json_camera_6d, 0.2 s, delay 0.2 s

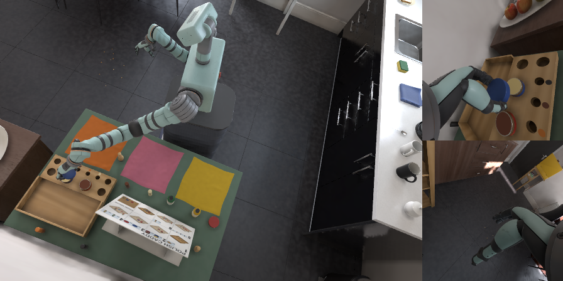R -411 -533 1607, -3 44 90, -98 -17 5, 81, tips 13 -10 103, 18 89 104, 3 90 105. L -670 153 1226, -17 43 88, 80 -47 38, 50, tips 14 -12 104, 17 -75 107, 4 -73 106. Base. Camera 2214, 19 -41 -89
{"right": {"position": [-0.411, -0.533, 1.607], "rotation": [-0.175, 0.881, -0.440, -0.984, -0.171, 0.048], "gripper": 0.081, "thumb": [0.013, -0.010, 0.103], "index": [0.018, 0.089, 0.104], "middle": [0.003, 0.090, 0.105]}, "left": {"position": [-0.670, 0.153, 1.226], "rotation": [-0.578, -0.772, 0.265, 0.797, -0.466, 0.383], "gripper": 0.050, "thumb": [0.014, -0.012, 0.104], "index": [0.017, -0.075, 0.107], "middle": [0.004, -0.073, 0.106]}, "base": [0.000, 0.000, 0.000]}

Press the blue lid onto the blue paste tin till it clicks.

{"right": {"position": [-0.411, -0.533, 1.607], "rotation": [-0.175, 0.881, -0.440, -0.984, -0.172, 0.048], "gripper": 0.081, "thumb": [0.013, -0.010, 0.103], "index": [0.018, 0.089, 0.104], "middle": [0.003, 0.090, 0.105]}, "left": {"position": [-0.710, 0.169, 1.264], "rotation": [-0.573, -0.776, 0.264, 0.799, -0.458, 0.390], "gripper": 0.035, "thumb": [0.014, -0.037, 0.099], "index": [0.016, -0.065, 0.107], "middle": [0.005, -0.057, 0.103]}, "base": [0.000, 0.000, 0.000]}
